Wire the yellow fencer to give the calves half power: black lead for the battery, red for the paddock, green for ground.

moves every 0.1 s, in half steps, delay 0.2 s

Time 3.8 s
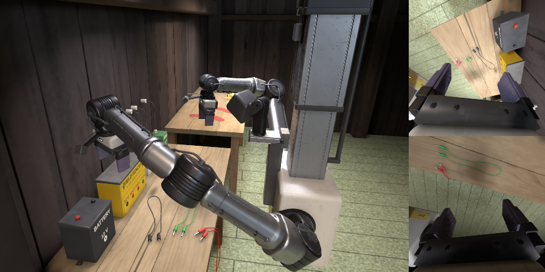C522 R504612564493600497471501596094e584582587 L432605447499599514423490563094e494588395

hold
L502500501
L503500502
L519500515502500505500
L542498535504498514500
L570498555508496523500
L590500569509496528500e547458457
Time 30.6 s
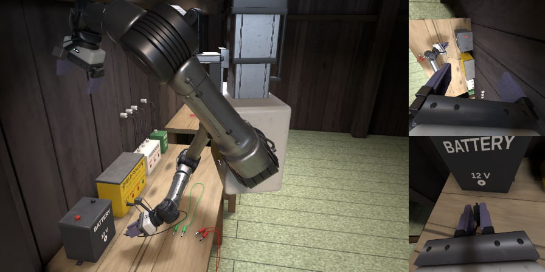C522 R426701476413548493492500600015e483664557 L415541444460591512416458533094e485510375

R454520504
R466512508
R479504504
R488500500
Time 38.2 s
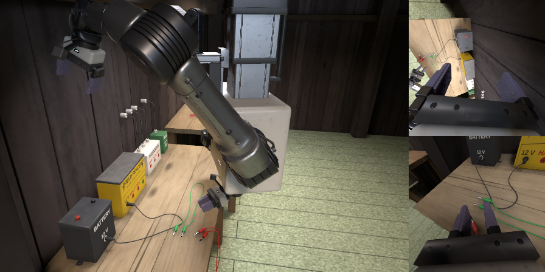C522 R502693509416536460456499590028e511643596 L415541444460591512416458533094e485510375

R511542497
R497522496
R495512497
hold
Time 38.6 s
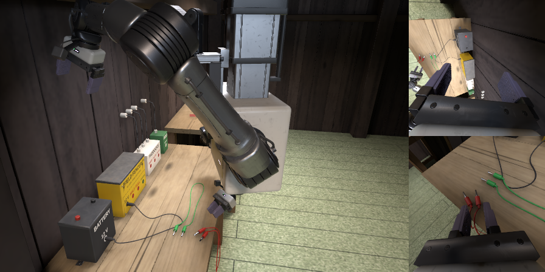C522 R511704511430548447439500580028e511641598 L415541444460591512416458533094e485510375

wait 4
R498500499
hold
hold
hold
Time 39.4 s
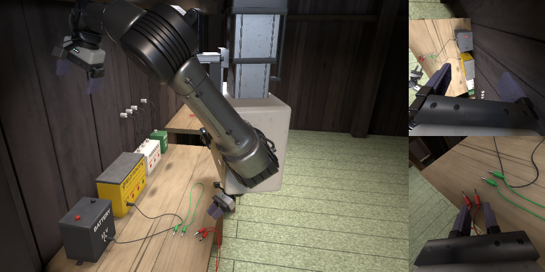C522 R510706510430548447439500580028e510641597 L415541444460591512416458533094e485510375

R497502498500498500494
R489506491500496500500
R468518475500494500500
R451530461500490500500
R451542461500490500500
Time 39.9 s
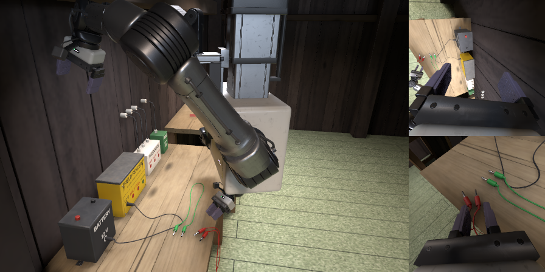C522 R509706509431548446438500579027e510642597 L415541444460591512416458533094e485510375

R465548473500492500500e474524474
R483540486
R493526496
R502512501
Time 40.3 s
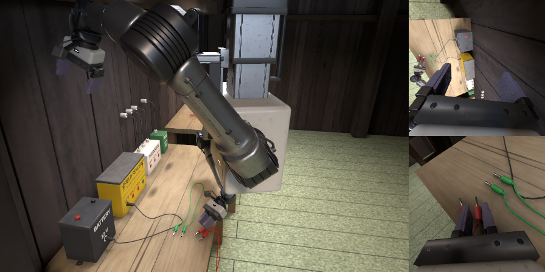C522 R500714502435548442434500575022e505646592 L415541444460591512416458533094e485510375

R502504501
hold
R502502501501500498478
hold
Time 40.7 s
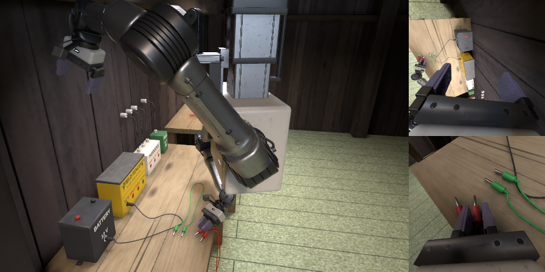C522 R499718502435548441433500574022e504648590 L415541444460591512416458533094e485510375

hold
hold
hold
hold
hold
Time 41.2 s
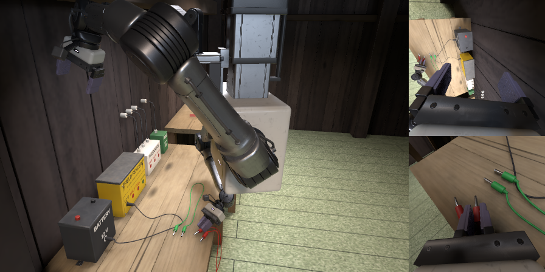C522 R499718502435548442433500574015e504648591 L415541444460591512416458533094e485510375

hold
hold
hold
hold
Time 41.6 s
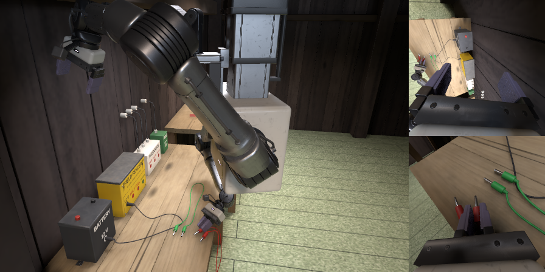C522 R499718502435548442433500574015e504648591 L415541444460591512416458533094e485510375

hold
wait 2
R503500499
R503494499
R501468498
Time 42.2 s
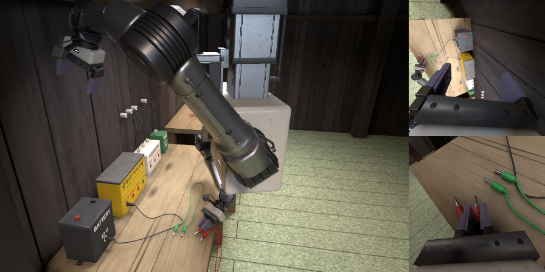C522 R499718502435548442433500574015e504648591 L415541444460591512416458533094e485510375

R493438505500502500500
R465420526500514500500
R434420548499526502500
R407440567499536502500e481444538
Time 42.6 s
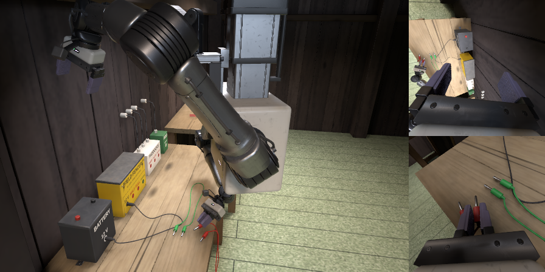C522 R498709503434549443434500575015e504645593 L415541444460591512416458533094e485510375

R392464577501542503500
R386480580501546503500
R387490583500548500500
R388498584500546500500
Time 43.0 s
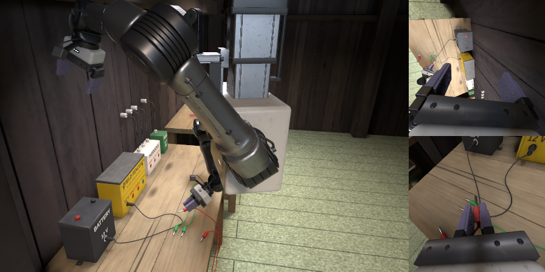C522 R479698517421548462456500590015e501634601 L415541444460591512416458533094e485510375

R388506584500546500500
R389514582500546500500
R392522582500546500500
R397532573500540500500e470506488
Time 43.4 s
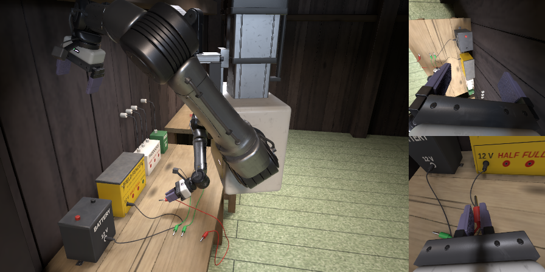C522 R455698534413548490488500599015e497627604 L415541444460591512416458533094e485510375

R405536559500532500500
R425532536500518500500
R446524515
R467514506
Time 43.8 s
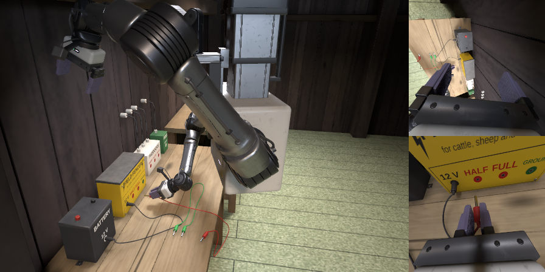C522 R435705548413548512514500599015e492628602 L415541444460591512416458533094e485510375

R480504503
R490500501
R495500502
hold
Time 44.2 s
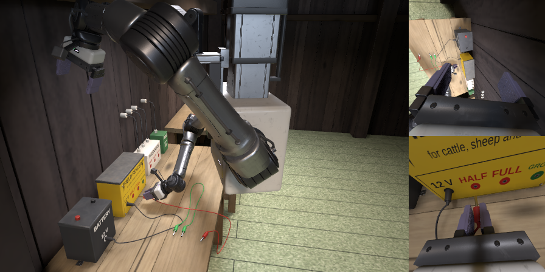C522 R428707550413548513515500599015e489630600 L415541444460591512416458533094e485510375

R497500501
hold
hold
hold
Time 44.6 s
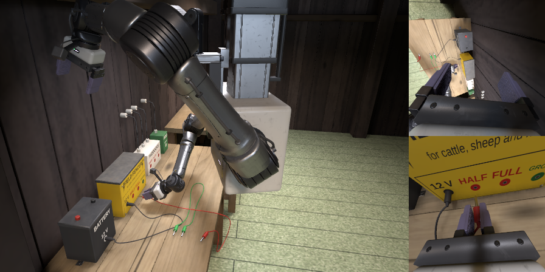C522 R427707550413548513515500599015e489630600 L415541444460591512416458533094e485510375

hold
hold
hold
hold
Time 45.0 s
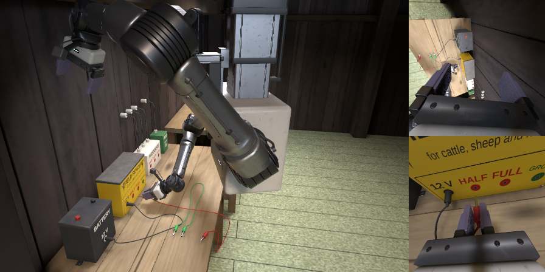C522 R427707550413548513515500599015e489630600 L415541444460591512416458533094e485510375

R496500500
R485500503502502501500
R475500504502504501500
R472500505
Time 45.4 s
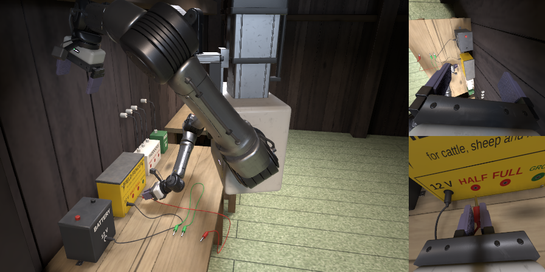C522 R427707550413548513515500599015e489630600 L415541444460591512416458533094e485510375

R475500504
R479500504
R483500502
R488500500
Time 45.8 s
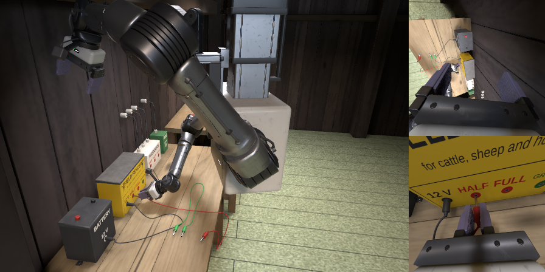C522 R421707551413548515517500599015e487630599 L415541444460591512416458533094e485510375

hold
hold
hold
hold
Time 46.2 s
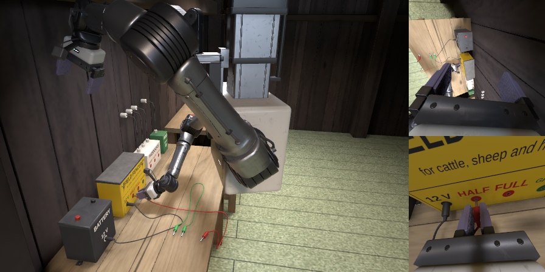C522 R419707551414548515517500599015e486630599 L415541444460591512416458533094e485510375

R490498501
R482498504
R475496504499500502500
R465492505500500504500
R458490509502500505500
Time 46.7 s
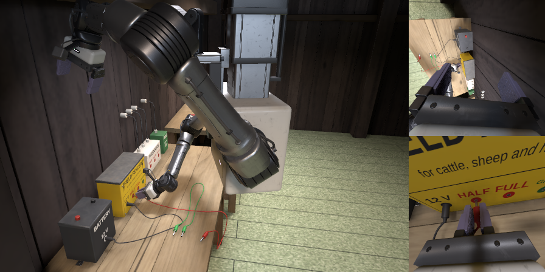C522 R418707552414548515517500599015e486630599 L415541444460591512416458533094e485510375

R457488508
R450488511502502508500
R447488512
R458488509
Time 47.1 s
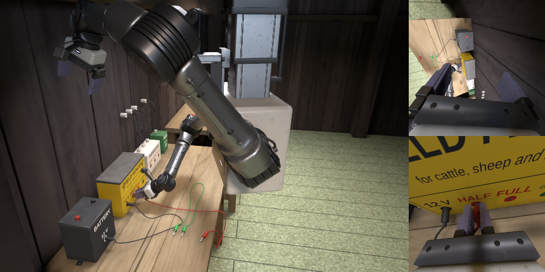C522 R415707552414549515517500599015e485630599 L416541444460591512415458533094e485510375

R466488508501500507500
R482494504500500504500
R500498500499500502500
R503500499
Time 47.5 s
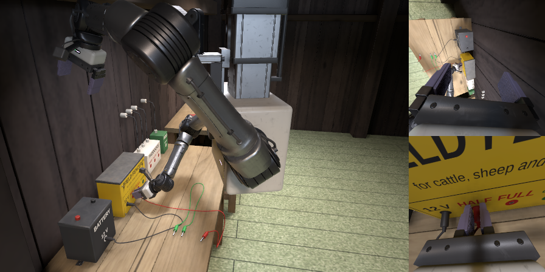C522 R414707552414549515517500599015e484630598 L416541444460591512415458533094e485510375

hold
hold
R501500498500500500513
hold
hold
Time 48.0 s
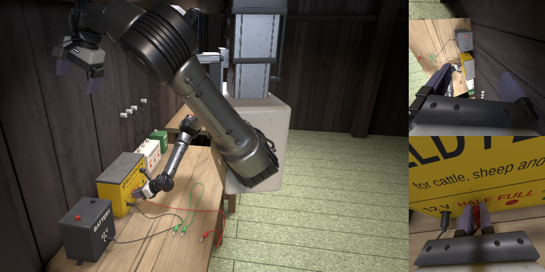C522 R414707552414548515517500599015e485631598 L415541444460591512416458533094e485510375

hold
hold
hold
R507490499
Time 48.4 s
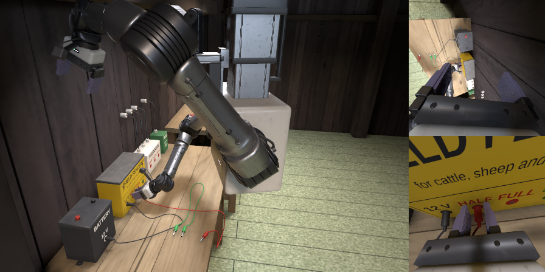C522 R414707552414548515517500599028e485631598 L415541444460591512416458533094e485510375

R517470498e501478514
R540452490500494500500
R570442477500484500500
R600450465500474500500
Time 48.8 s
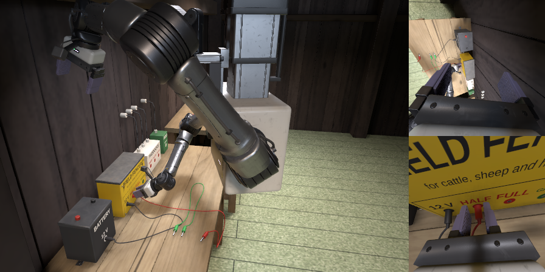C522 R417703551414548515517500599028e485629599 L415541444460591512416458533094e485510375

R618470454500464500500
R622486447500458500500
R625496444500454500500
R628498443500454500500
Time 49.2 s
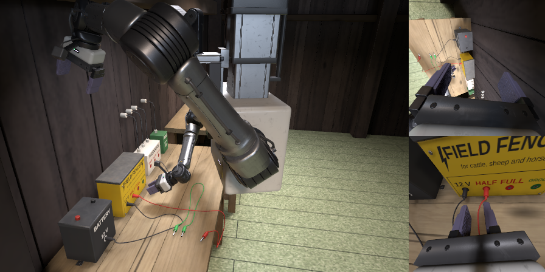C522 R438694544413549497496500600028e492621606 L415541444460591512416458533094e485510375

R630500444500454500500
R630502444500454500500e521504503
R630504444500454500500e517510498
R628506443500454500500
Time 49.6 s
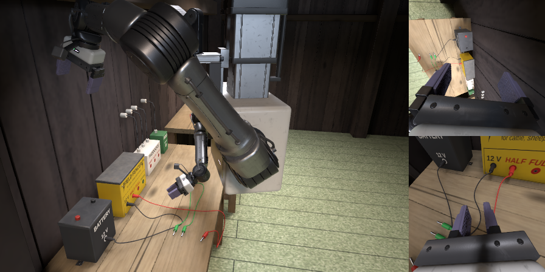C522 R464694532418549469465500594028e499619609 L415541444460591512416458533094e485510375

R630510444500454500500
R631512447500454500500
R632514445498454499500
R616524448498458499500
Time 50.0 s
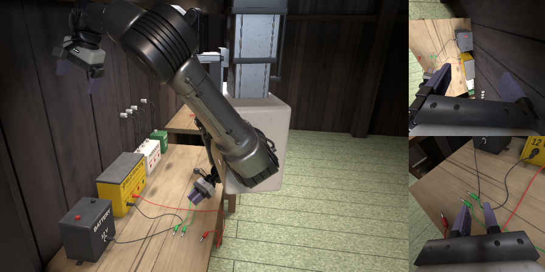C522 R491695521432549445437499577028e503622608 L415541444460591512416458533094e485510375

R586542450500468500500
R550548459500478500500e499552469
R519538474
R499522490
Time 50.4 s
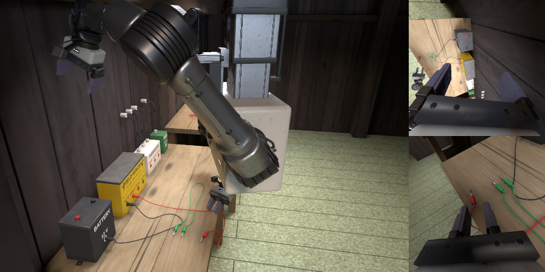C522 R512701510449548429419499558028e507630605 L415541444460591512416458533094e485510375

R497512498
R498506499
hold
hold
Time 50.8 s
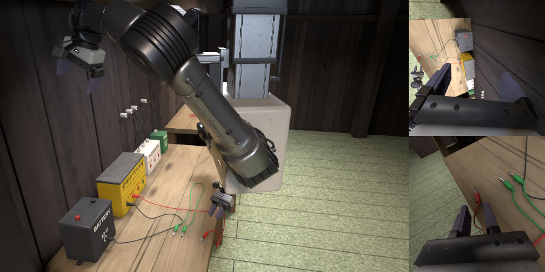C522 R513706508451548428417500556028e506636601 L415541444460591512416458533094e485510375

hold
R495502493500498500500
R487508481500496500500
R472520457500490500500
R459530438500486500500
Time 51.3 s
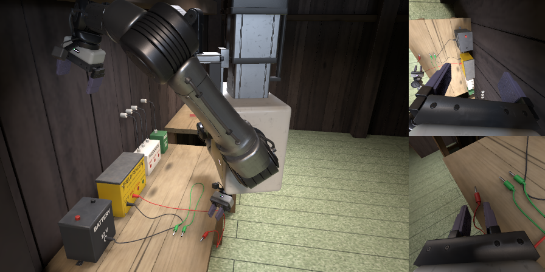C522 R512706507452548427417500555028e506636601 L415541444460591512416458533094e485510375

R460540441500486500500
R473546458500490500500
R488540480
R495526493
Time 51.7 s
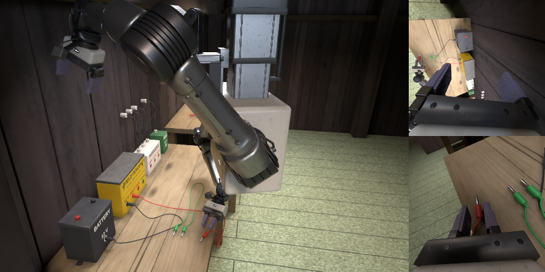C522 R505713496458548423412500548028e502642595 L415541444460591512416458533094e485510375

R499512502
hold
hold
R501502503501500498472
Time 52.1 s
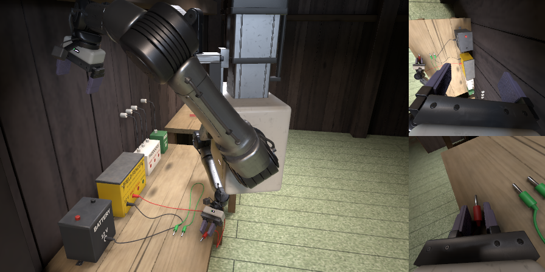C522 R504718494459548423412500547028e501646591 L415541444460591512416458533094e485510375

hold
hold
R501502503502500501500
hold
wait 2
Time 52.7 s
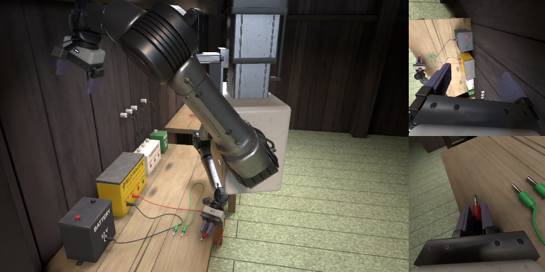C522 R504718494459548423412500547016e501646592 L415541444460591512416458533094e485510375

hold
hold
hold
R502498501
R501488503
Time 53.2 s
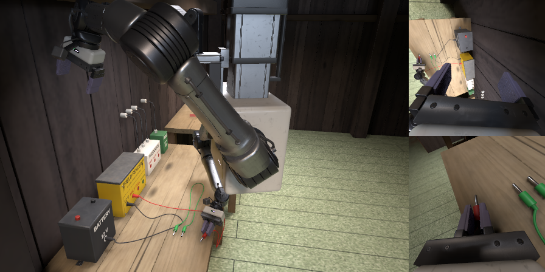C522 R504718494459548423412500547014e501646592 L415541444460591512416458533094e485510375

R499454506
R493424517e491454536
R482412549500502500500
R469416579500504500500
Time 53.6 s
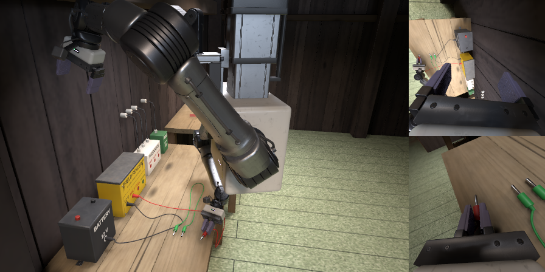C522 R504714495459549423412500547014e501644594 L415541444460591512416458533094e485510375

R462426605500506500500
R457440613497506501500
R455450617497508501500
R453456620499510502500
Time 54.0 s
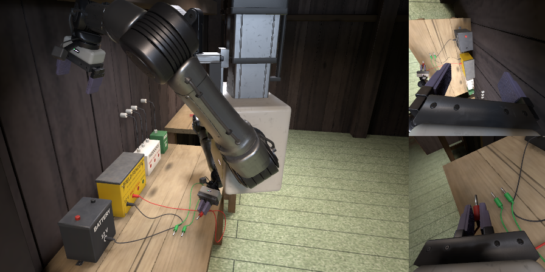C522 R499697509457549424413500549014e500624607 L415541444460591512416458533094e485510375

R454462623500512500500
R453470625500514500500
R452478627500518500500
R452482627500522500500
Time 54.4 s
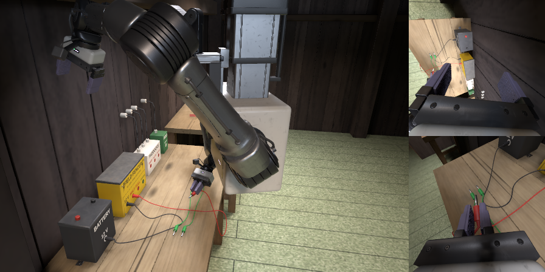C522 R489687534452549427416500555014e503599616 L415541444460591512416458533094e485510375

R452488627500524500500
R451494628500528500500
R449500627500532500500
R448506629502536501500
